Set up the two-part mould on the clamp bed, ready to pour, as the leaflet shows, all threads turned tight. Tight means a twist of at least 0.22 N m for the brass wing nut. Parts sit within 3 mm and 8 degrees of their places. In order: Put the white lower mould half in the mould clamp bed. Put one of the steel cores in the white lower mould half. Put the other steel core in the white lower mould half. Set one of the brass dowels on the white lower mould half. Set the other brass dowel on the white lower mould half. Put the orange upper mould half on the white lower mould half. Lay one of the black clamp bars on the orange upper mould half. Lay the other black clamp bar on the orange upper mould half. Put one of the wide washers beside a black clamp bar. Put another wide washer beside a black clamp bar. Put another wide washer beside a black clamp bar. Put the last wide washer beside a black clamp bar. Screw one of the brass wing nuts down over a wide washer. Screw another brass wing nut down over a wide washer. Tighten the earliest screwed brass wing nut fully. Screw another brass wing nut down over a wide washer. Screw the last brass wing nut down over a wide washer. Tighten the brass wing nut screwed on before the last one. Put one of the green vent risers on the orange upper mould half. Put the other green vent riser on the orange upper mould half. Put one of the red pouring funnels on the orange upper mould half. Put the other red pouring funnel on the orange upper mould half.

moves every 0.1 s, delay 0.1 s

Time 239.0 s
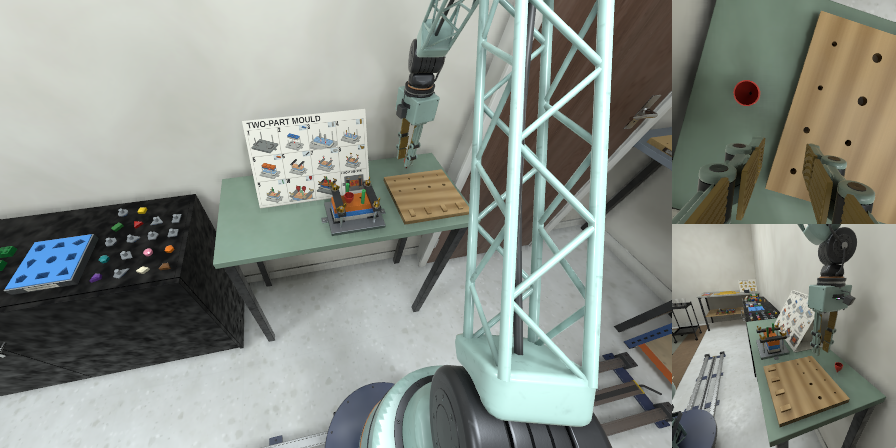C549 R568656468502600499533498406043e559495379

R519511533502508500500
R512507522502505500500
R506504513502503500500
R502502505
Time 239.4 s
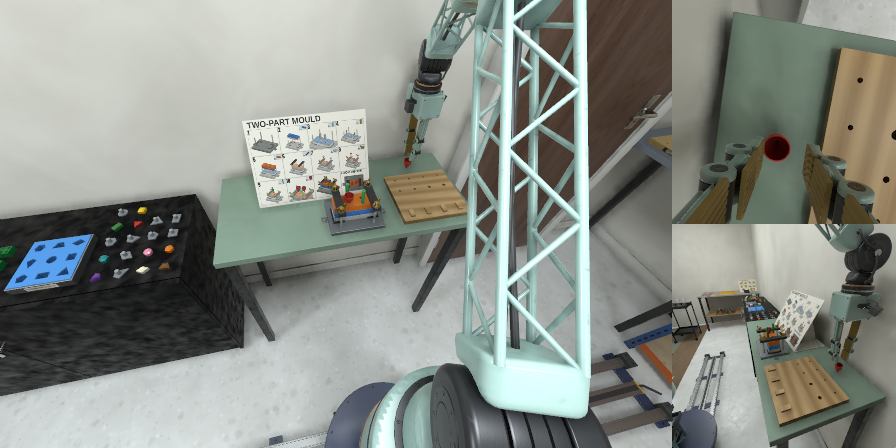C549 R576661482500600498522498402043e565508387

hold
R500500500502500499500
hold
hold
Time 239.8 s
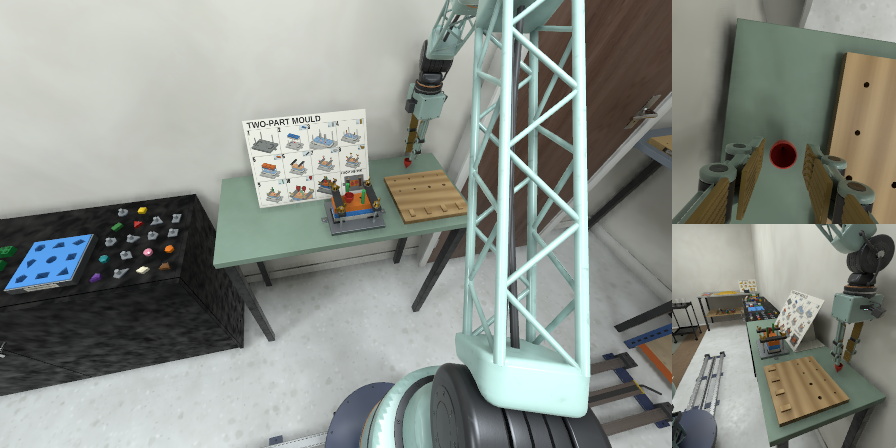C549 R577661483500600500521500402043e566508388

R500507500
R500513500
R500518500
R500518500
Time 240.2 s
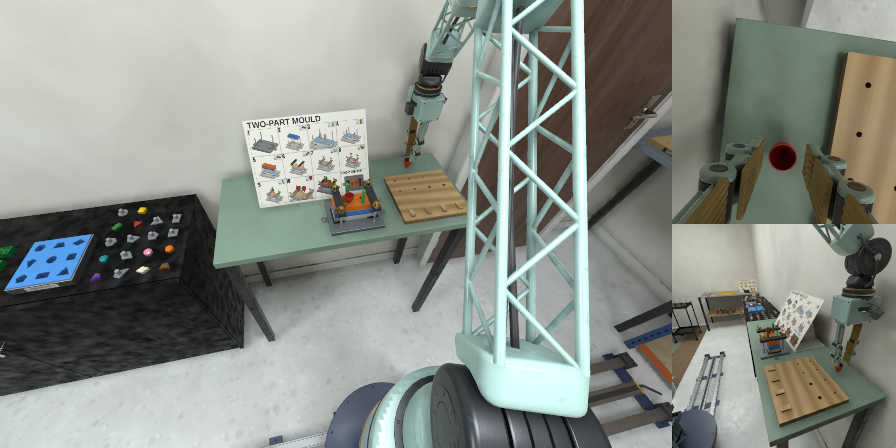C549 R577664483500600500521500402043e566509388

R500513500
R500506500
R500501500
R500500500500500500483
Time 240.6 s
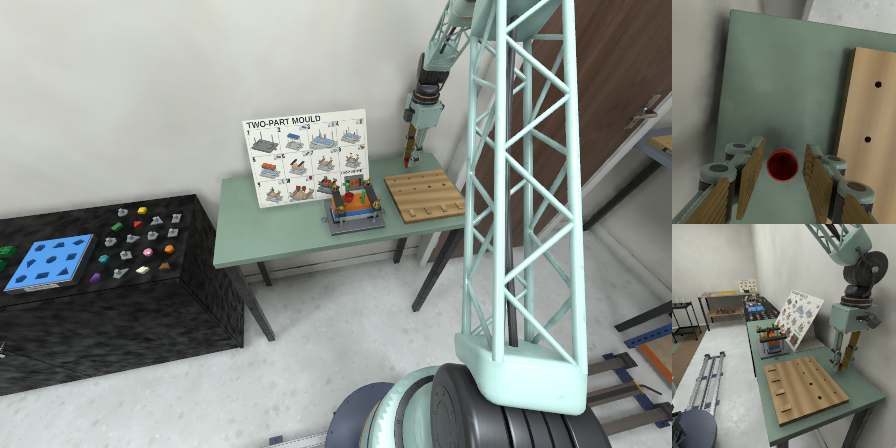C549 R577670483500600500521500402043e566512390

hold
hold
hold
hold
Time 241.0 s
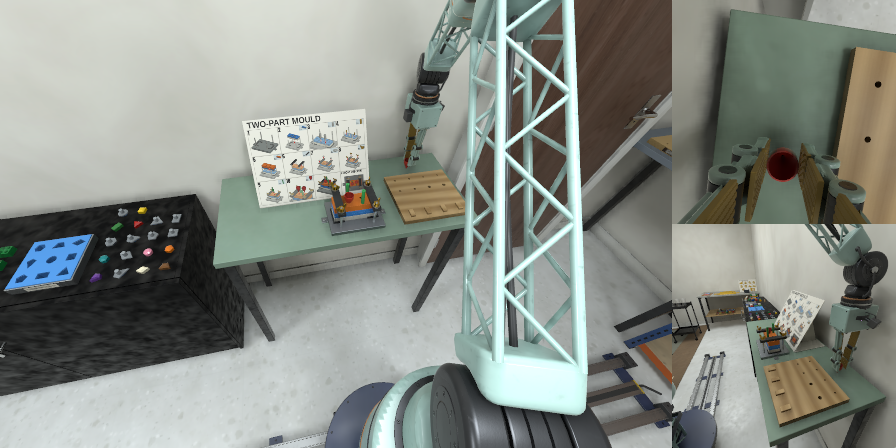C549 R577670483500600500521500402031e566512391

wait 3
R500496500
R500492500
R499490499500499500500
R497489496500497500500
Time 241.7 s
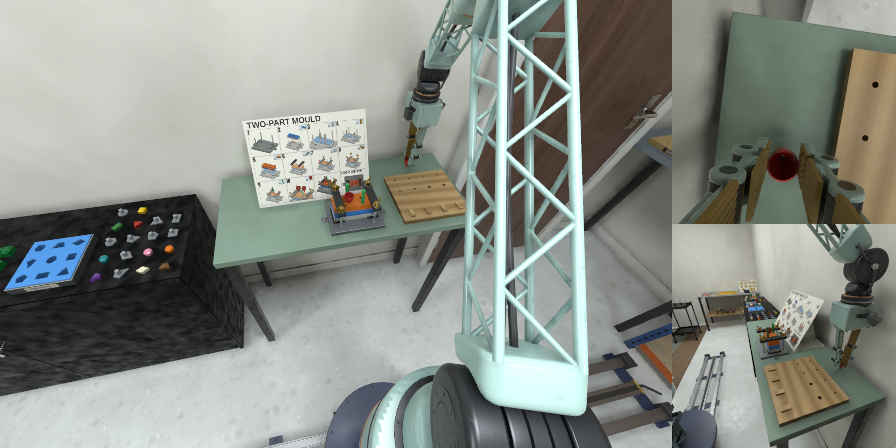C549 R577667483500600500521500402031e566511390

R488480486500494500500
R479471475500490500500
R472469467499488500500
R470472464498487500500
